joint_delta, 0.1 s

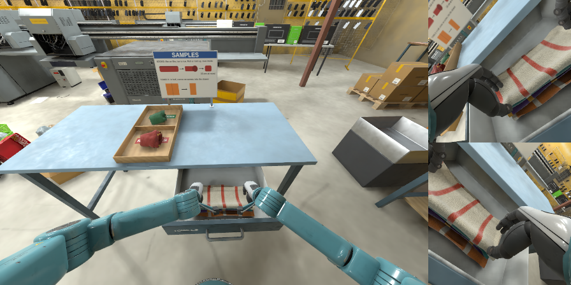R joints 23 30 -48 109 3 -72 52, 447 -148 773, 1 0 -100, 100 3 1, 46, tips 15 17 125, 21 77 125, 4 77 125. L joints 41 24 -74 103 4 -80 76, 442 66 772, 0 0 -100, -100 -3 0, 46, tips 15 -16 124, 21 -77 125, 4 -77 125. Torso joints 319. Base. Head 0 42. Camera 148 0 1381, 74 0 -67, 0 -100 0

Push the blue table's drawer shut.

R505500505515505479499497t500503500i500498501m500497500 L504502504513506487496499t500500500i501500500m500500500 E501499
